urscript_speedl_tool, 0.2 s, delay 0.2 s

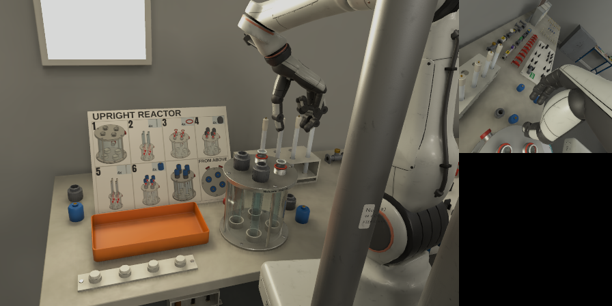R 197 346 955, 0 100 -1, 96 1 29, 54, tips 21 29 177, 34 104 178, 9 104 178, -14 57 94, -30 55 85. Base. Camera 642, 3 42 91, 100 -7 0

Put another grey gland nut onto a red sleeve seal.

speedl(in_tool([0.031, 0.086, 0.047, 0.00, -0.01, -1.35]), a=5)
rq_move(153)
set_thumb([0.000, 0.000, 0.000])
set_index([0.000, 0.000, 0.000])
set_middle([0.000, 0.000, 0.000])
set_ring([0.000, 0.000, 0.000])
set_little([0.000, 0.000, 0.000])
set_base([0.000, 0.000, 0.00])
